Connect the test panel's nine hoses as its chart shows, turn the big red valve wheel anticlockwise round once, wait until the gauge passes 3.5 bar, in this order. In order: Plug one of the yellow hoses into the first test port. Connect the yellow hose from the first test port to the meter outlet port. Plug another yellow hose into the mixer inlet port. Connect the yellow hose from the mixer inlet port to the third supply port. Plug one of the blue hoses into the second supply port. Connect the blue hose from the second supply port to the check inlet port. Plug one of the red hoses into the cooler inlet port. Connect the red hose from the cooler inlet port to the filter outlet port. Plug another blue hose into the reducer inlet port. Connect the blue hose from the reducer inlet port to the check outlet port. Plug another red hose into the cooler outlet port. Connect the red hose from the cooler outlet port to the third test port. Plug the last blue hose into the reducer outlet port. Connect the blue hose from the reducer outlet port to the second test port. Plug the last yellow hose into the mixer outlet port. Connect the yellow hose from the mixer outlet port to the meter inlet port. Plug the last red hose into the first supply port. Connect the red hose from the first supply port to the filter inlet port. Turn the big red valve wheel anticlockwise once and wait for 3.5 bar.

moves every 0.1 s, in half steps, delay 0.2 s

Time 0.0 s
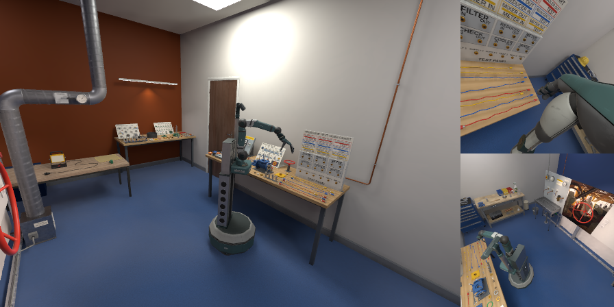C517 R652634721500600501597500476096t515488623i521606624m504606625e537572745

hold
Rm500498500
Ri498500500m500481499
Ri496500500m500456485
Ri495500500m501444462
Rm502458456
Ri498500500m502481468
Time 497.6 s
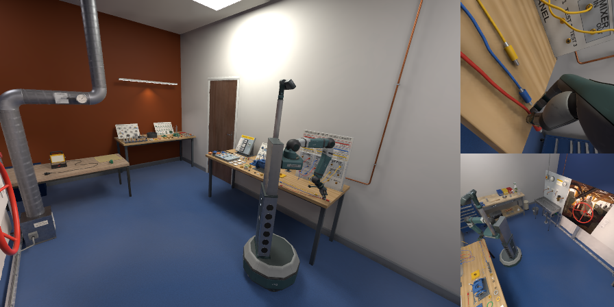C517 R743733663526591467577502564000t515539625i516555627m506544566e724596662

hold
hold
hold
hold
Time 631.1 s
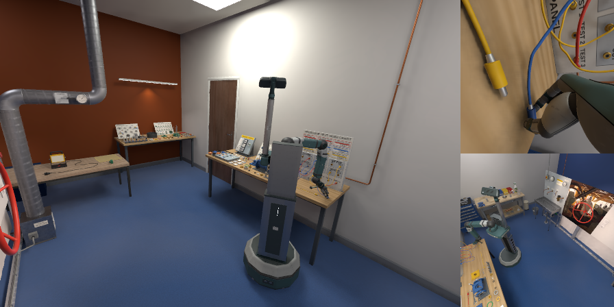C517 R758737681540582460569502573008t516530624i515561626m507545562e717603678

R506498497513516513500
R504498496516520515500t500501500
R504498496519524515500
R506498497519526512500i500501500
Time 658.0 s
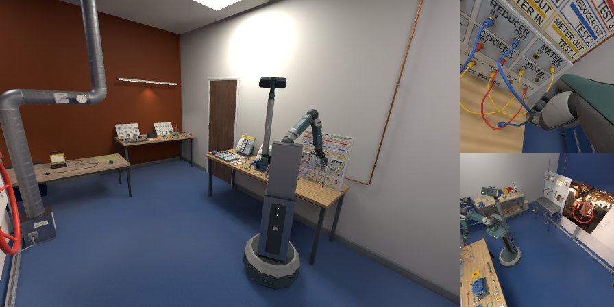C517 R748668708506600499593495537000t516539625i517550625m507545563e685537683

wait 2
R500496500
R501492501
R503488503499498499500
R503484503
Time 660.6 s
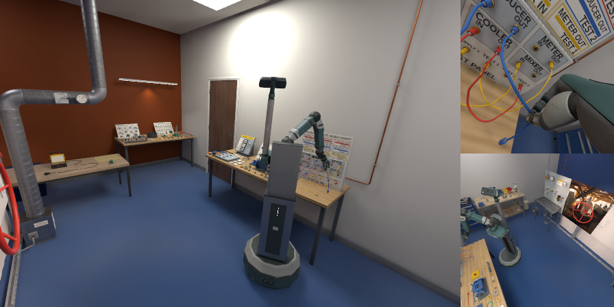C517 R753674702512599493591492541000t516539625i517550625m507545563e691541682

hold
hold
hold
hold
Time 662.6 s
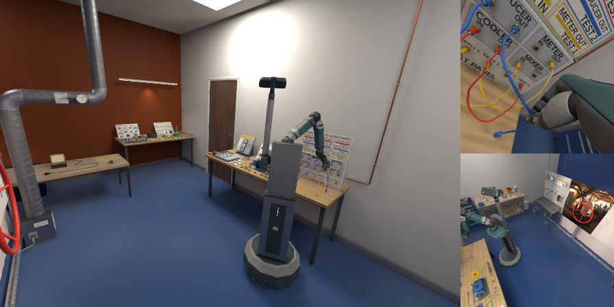C517 R753674702512599493591492541000t516539625i517550625m507545563e691542682

hold
hold
hold
hold
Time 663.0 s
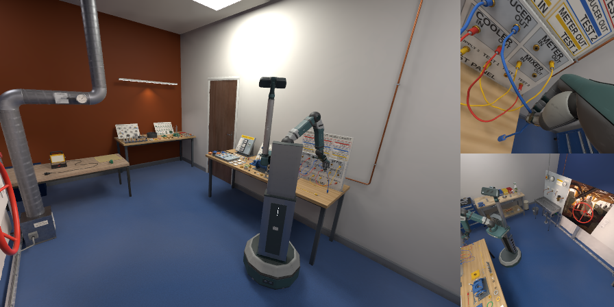C517 R753674702512599493591492541000t516539625i517550625m507545563e691542682

hold
hold
hold
hold
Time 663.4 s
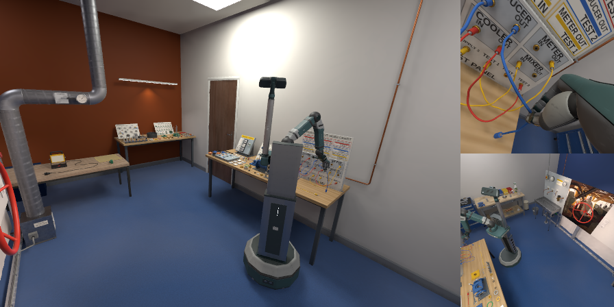C517 R753674702512599493591492541000t516539625i517550625m507545563e691542682

hold
hold
hold
hold
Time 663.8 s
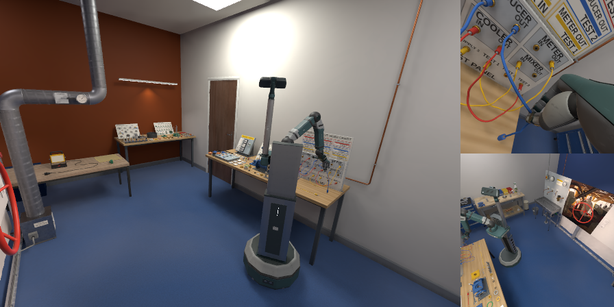C517 R753674702512599493591492541000t516539625i517550625m507545563e691542682

hold
hold
hold
hold
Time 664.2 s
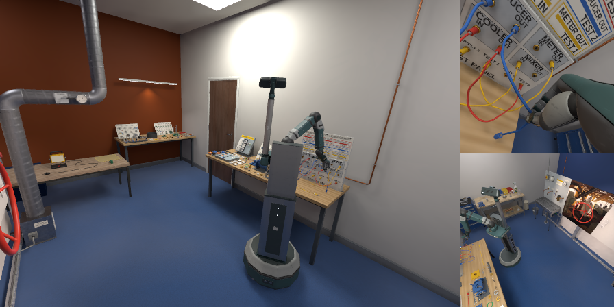C517 R753674702512599493591492541000t516539625i517550625m507545563e691542682

hold
hold
hold
hold
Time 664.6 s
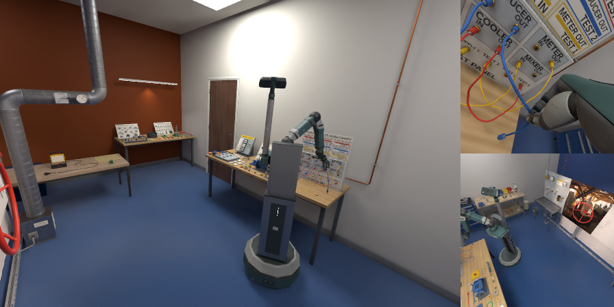C517 R753674702512599493591492541000t516539625i517550625m507545563e691542682

hold
hold
hold
hold
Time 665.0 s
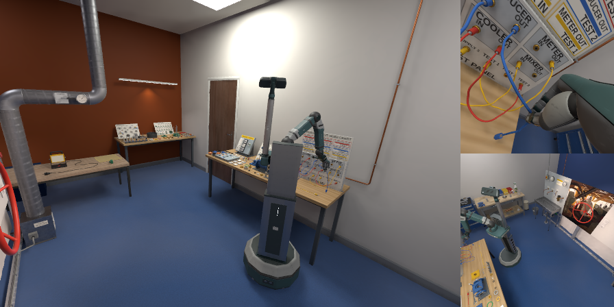C517 R753674702512599493591492541000t516539625i517550625m507545563e691542682

hold
hold
hold
hold
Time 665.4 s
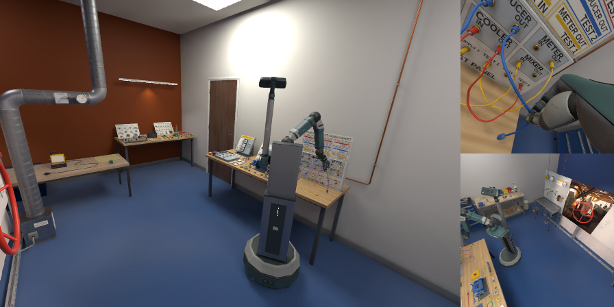C517 R753674702512599493591492541000t516539625i517550625m507545563e691542682

hold
hold
hold
hold
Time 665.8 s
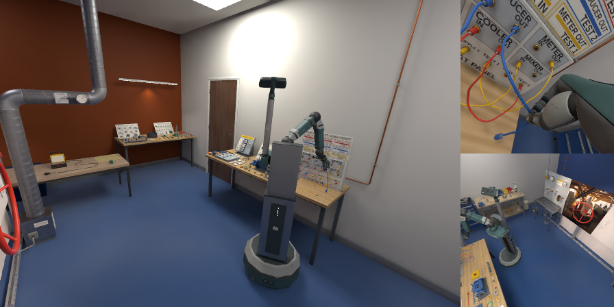C517 R753674702512599493591492541000t516539625i517550625m507545563e691542682

hold
hold
hold
hold
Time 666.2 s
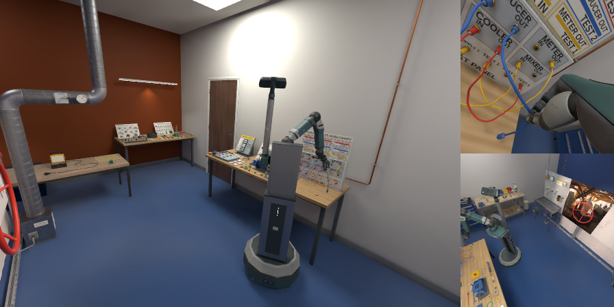C517 R753674702512599493591492541000t516539625i517550625m507545563e691542682

hold
hold
hold
hold
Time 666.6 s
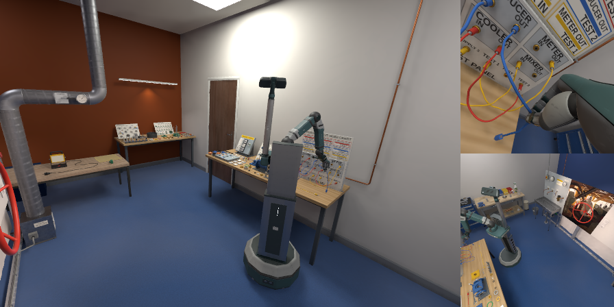C517 R753674702512599493591492541000t516539625i517550625m507545563e691542682

hold
hold
hold
hold
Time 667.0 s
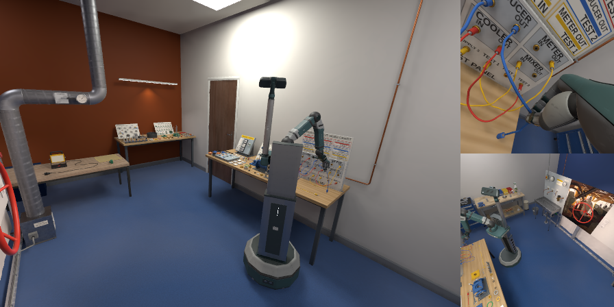C517 R753674702512599493591492541000t516539625i517550625m507545563e691542682

hold
hold
hold
hold
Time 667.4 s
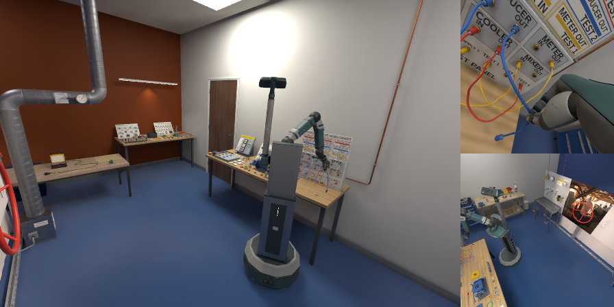C517 R753674702512599493591492541000t516539625i517550625m507545563e691542682

hold
hold
hold
hold
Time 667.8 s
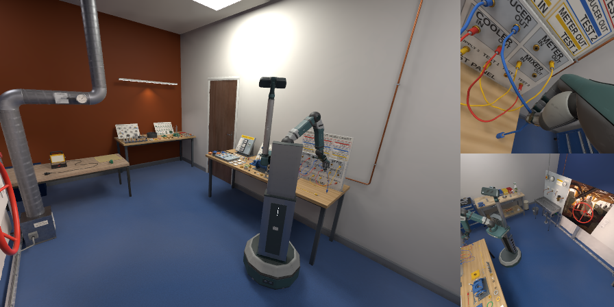C517 R753674702512599493591492541000t516539625i517550625m507545563e691542682

hold
hold
hold
hold
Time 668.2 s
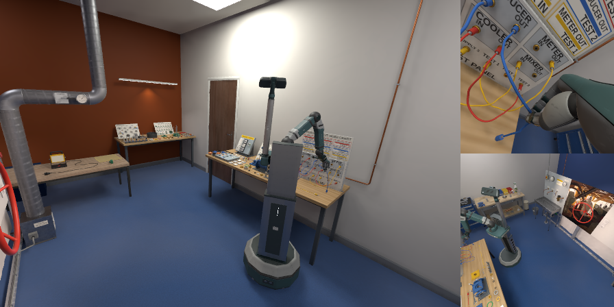C517 R753674702512599493591492541000t516539625i517550625m507545563e691542682

hold
hold
hold
hold
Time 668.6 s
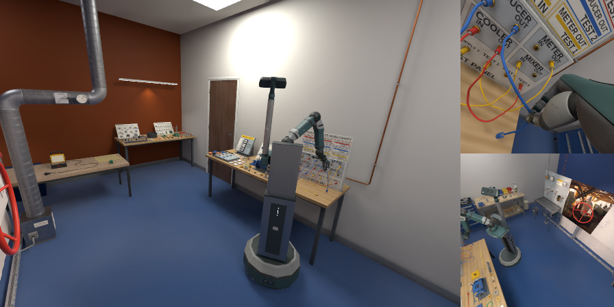C517 R753674702512599493591492541000t516539625i517550625m507545563e691542682

hold
hold
hold
hold
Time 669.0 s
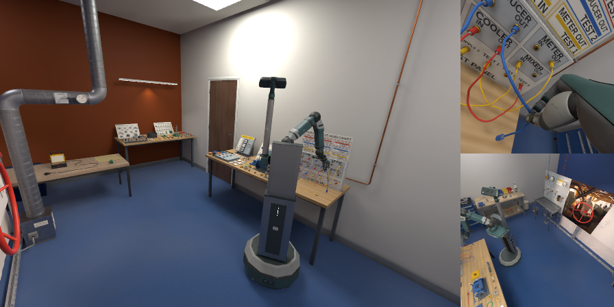C517 R753674702512599493591492541000t516539625i517550625m507545563e691542682

hold
hold
hold
hold
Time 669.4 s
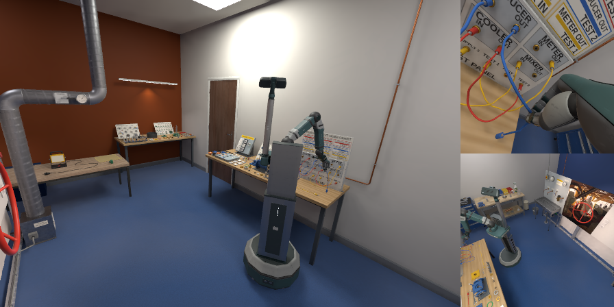C517 R753674702512599493591492541000t516539625i517550625m507545563e691542682

R497504500500500503500
R496506499500502506500
R494508497502504507500
R493510496503506508500
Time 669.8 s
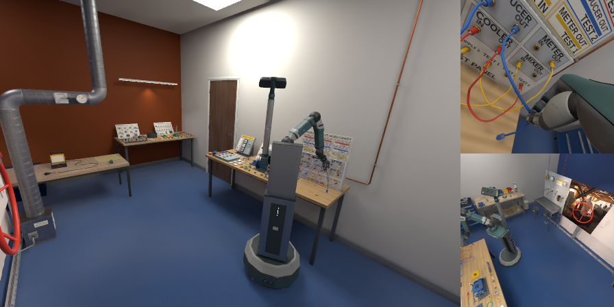C517 R752674702511599493591492541000t516539625i517550625m507545563e692542682

R493510496502506510500
R494510497502506510500
R493508499502506507500
R494508497500504506500
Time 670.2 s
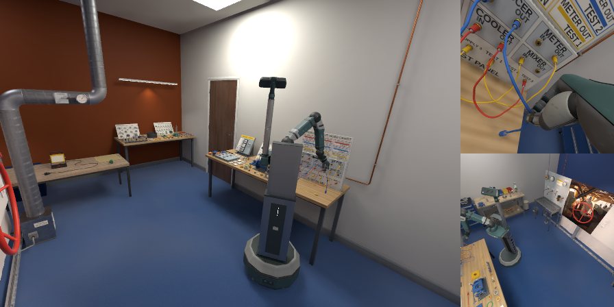C517 R751677702505600494593498537000t516539625i517550625m507545563e692542682

R496510499
R499510499
R500510500500500500500
R500510500
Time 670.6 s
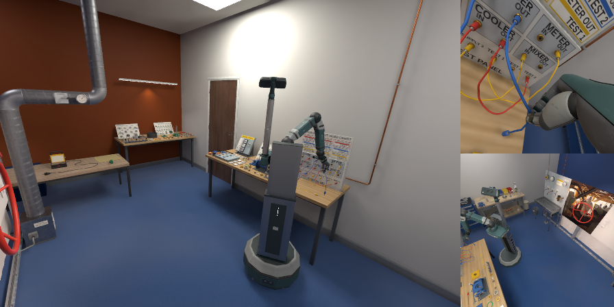C517 R749679701500600494594502535000t516539625i517550625m507545563e693544682

R500510500
R499510501
R493510507504502496500
R486512514510504490500
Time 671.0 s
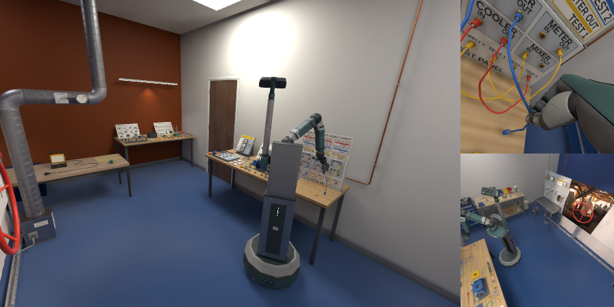C517 R749681701500600494594502535000t516539625i517550625m507545563e695545682

R479514522512504484500
R474518527514502483500
R471522530518504481500
R469526532522504480500
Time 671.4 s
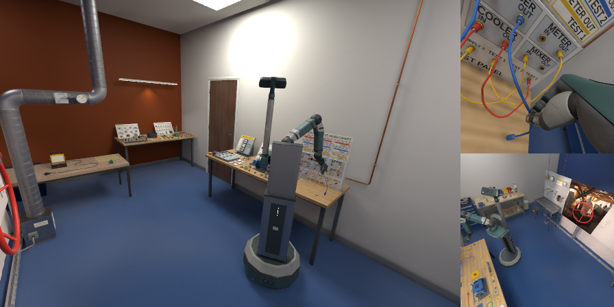C517 R747684704507600500594493532000t516539625i517549625m507545563e696548684

R471530533522504480500
R472532534524502481500
R472532534525502483500
R472534534525502483500
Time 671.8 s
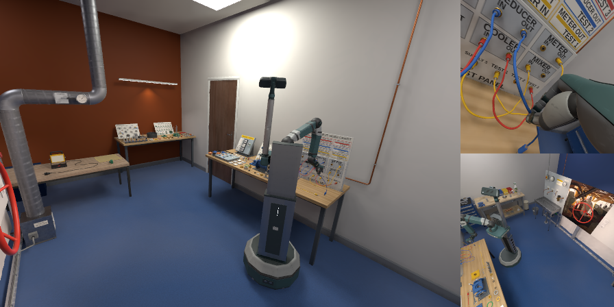C517 R741690712523596517593473527000t516539625i517549625m507545563e703561693

R475536534527500484500
R477536533527500484500
R479534530524500487500
R481530526521498490500
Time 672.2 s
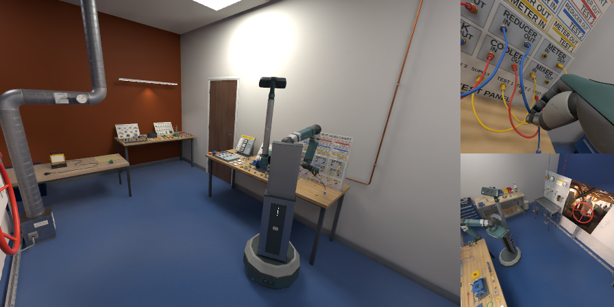C517 R736696719533589532589459520000t516540625i517550625m507545563e706574699

R486522520517498491500
R490516516513498493500
R494510509
R497504503503500500500
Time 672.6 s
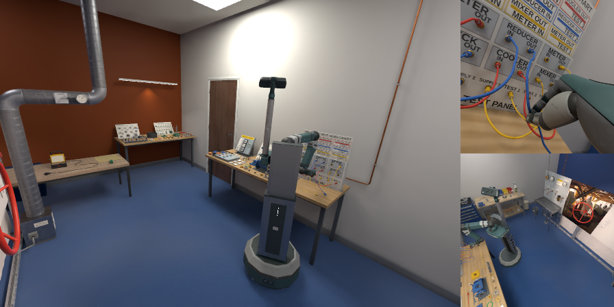C517 R733702725540580545585450514000t516540625i517549625m507545563e707589704

hold
hold
R503504500501500499500
R507510498503502500500
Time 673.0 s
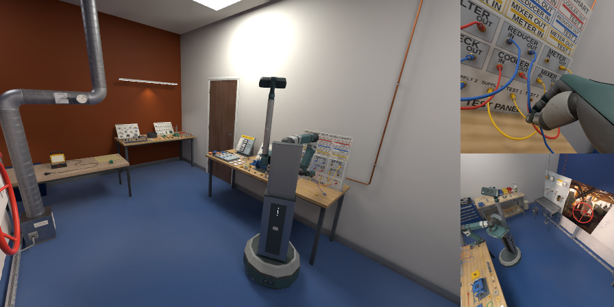C517 R732703726541578548585448512000t516539625i517549625m507545563e707592705

R510516498504502499500
R511518500506502497500
R510514498504502499500
R508510497503502500500
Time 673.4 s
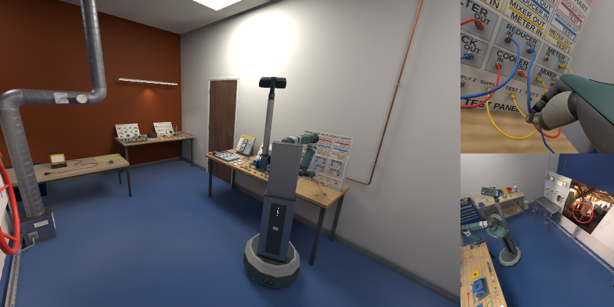C517 R733705726542576549584447510000t516539625i517549625m507545563e708595705

R504506499
hold
R500500500
hold
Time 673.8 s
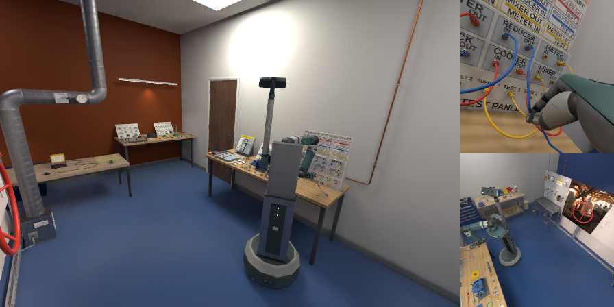C517 R735707726543575550584447508000t516539625i517549625m507545563e708599704

Ri505473486
Rt501520491i503483491m500500502
Rt500502497i500502498m500499507
Rt499489500i498516501m500499507
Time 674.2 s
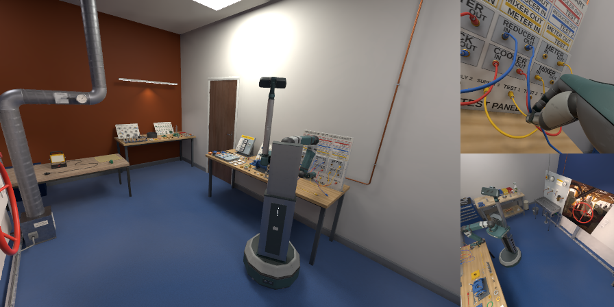C517 R735707726543575550584447508000t516539625i517550625m507545563e708599704

Rt498487500i497518500m500500506
Rt499486501i498516500m500500506
Rt500494500i499506500m500499504
Ri500501500m499500502
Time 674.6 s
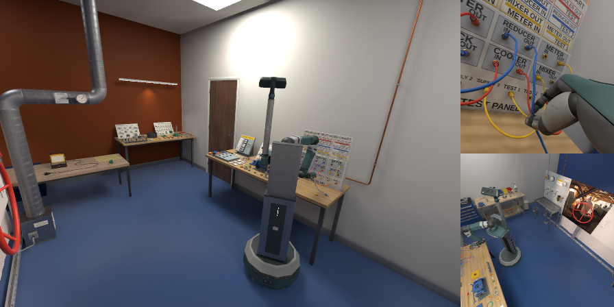C517 R735707726543575550584447508006t515532624i516562625m507544570e708599704

Rt500501500i500498500m499500501
hold
Rm500500501
R498496490500502500500
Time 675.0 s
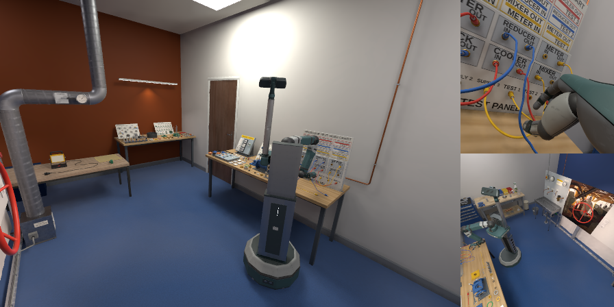C517 R735707726543575550584447508015t515526624i515568625m506543574e708599704

R495490479500504500500
R492486468500506500500
R491484458496508499500
R489488451482504502500
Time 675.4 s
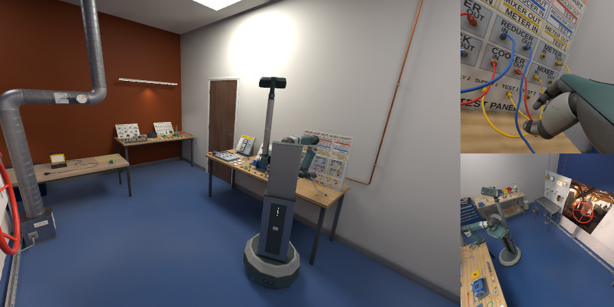C517 R734706723544575549584447506014t515527624i515568625m506543574e709597702

R486498451465500505500
R488508455456494505500
R489514462453488508500
R491516466452486509500
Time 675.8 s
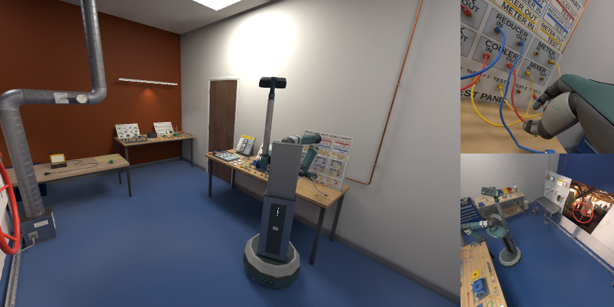C517 R732704713544582538585449511014t515527624i515567625m506543574e711593698

R494520466454484511500
R509532470452482512500
R528542477454480514500
R536548480456478513500
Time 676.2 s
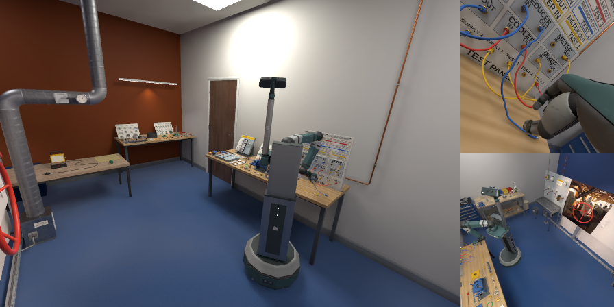C517 R730710703535593507585465539014t515527624i515567625m506543574e712585693

R539548480459476513500
R534544482466478512500
R527536487473482510500
R520526491480486509500
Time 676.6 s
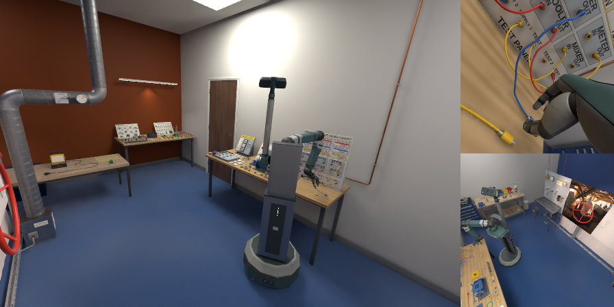C517 R737719699528595484579486559014t515527624i515567625m506543574e712585691

R514516494487490507500
R507508496494496503500
hold
R500500500500500500500
